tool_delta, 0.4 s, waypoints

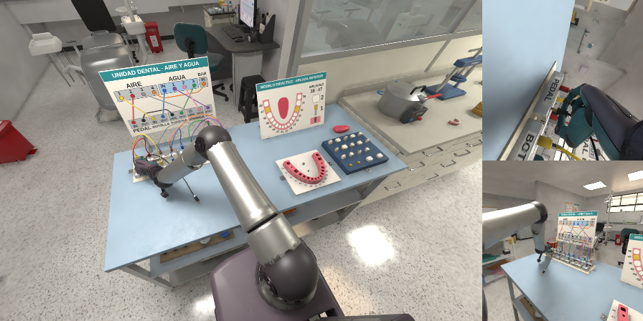R -448 729 594, -16 39 90, -99 -3 -17, 2, tips 18 35 106, 19 58 108, 6 45 62, -10 43 55, -22 42 50. Base. Camera 1604, 0 77 64, 100 0 0

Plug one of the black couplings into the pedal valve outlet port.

R503500501500501501498t502509496i501492496m500499501r500500500l500500500 B500499500
